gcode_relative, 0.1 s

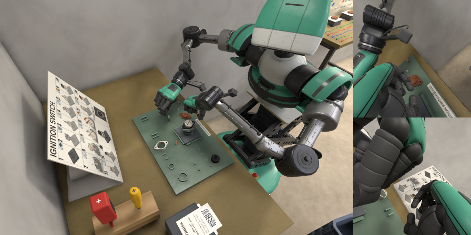R 598 -120 90, 59 14 -80, 65 51 57, 3, tips 18 34 106, 18 60 108, 6 43 74, -10 40 66, -21 39 60. L 472 -45 84, 1 0 -100, 12 99 0, 1, tips 18 -35 106, 19 -59 108, 7 -44 74, -10 -40 66, -22 -39 59. Base. Camera 851 440 745, -34 -58 -74, -87 50 0

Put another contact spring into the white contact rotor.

T1 G91 G1 X0.0 Y0.0 Z0.0 A0.0 B0.0 C0.0 S2.0
T2 G91 G1 X-5.9 Y-1.5 Z-7.3 A0.2 B0.4 C-2.6 S1.3
